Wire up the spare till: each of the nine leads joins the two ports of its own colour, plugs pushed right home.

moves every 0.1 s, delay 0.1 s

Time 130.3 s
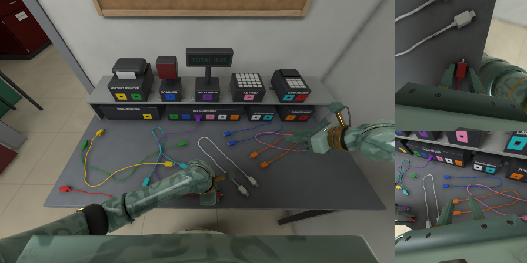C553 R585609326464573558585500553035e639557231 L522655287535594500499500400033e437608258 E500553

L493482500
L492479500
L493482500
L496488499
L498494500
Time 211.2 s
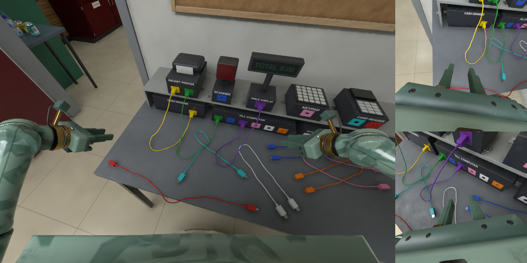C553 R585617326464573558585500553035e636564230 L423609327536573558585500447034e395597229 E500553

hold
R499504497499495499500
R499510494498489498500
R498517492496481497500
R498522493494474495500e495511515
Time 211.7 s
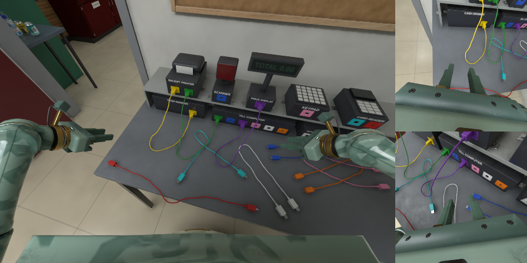C553 R584620324459575552578500562035e637562231 L423609327536573558585500447034e395597230 E500553

R501525502494469494500e487526523
R504526513495468494500e479534535
R508525527497470494500
R511523536498474493500
R511523535498480494500
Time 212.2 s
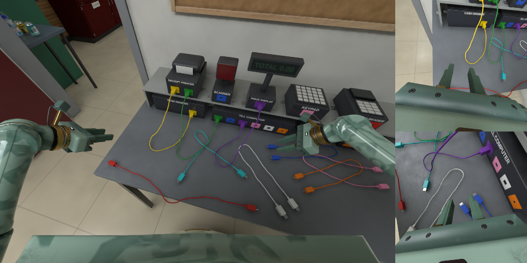C553 R587633331448583520535500594035e629575247 L423609327536573558585500447034e395597230 E500553

R509523529499486495500
R506519517500492497500
R504513508500497498500
R503508502
hold
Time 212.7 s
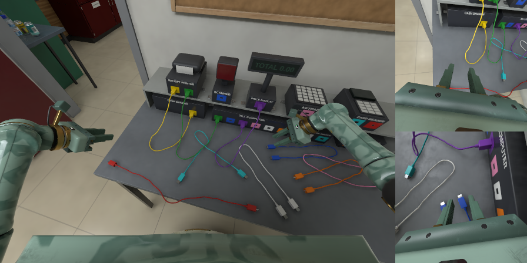C553 R590643342449586508516500599035e616581267 L423609327536573558585500447034e395597230 E500553

hold
hold
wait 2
R501499499
hold
hold
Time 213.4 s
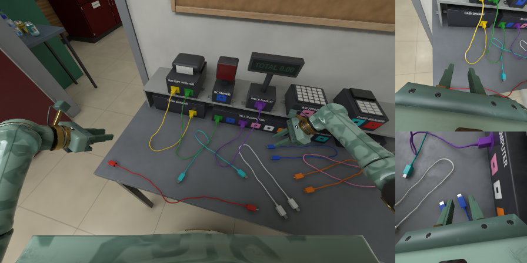C553 R591643342450586509517500599035e615581266 L423609327536573558585500447034e395597230 E500553

hold
R500503500500500500503
R500507500500501499500
R500512499500502499500
R499516498500502499500
R499517498500502499500
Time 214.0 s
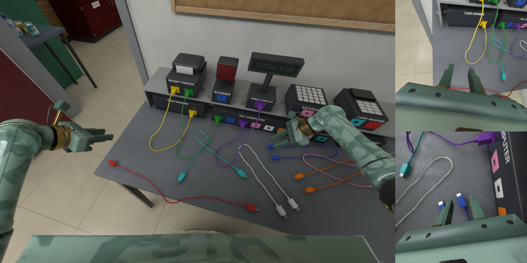C553 R591646342450586509518500598038e615582266 L423609327536573558585500447034e395597230 E500553

R500516499
R500511500500501500500
R500507500
hold
hold
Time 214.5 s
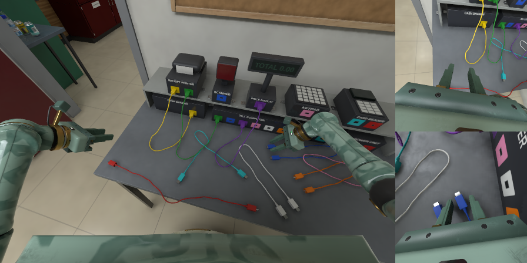C553 R591653341451587510521500598038e612584267 L423609327536573558585500447034e395597230 E500553

hold
R500499500500500500462
hold
hold
R500500499
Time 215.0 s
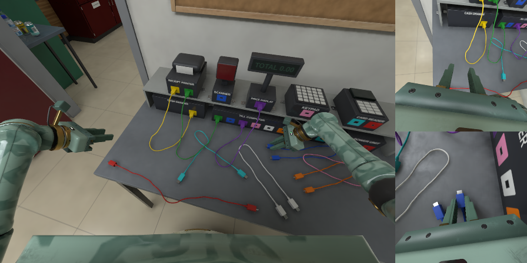C553 R591653341451587510521500598018e612584267 L423609327536573558585500447034e395597230 E500553

hold
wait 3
R500493500
R500484499
R500470499
R499459497500501500500
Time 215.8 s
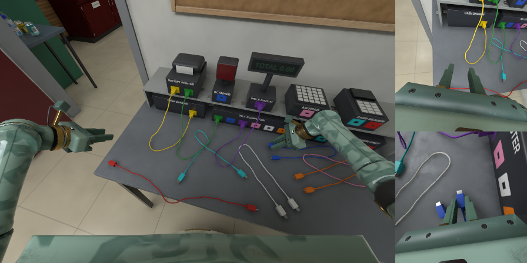C553 R591649341451587510521500598018e613584266 L423609327536573558585500447034e395597230 E500553

R497450495
R495447492500501500500
R492446489500504501500
R487448485500507501500
R479455481500512501500
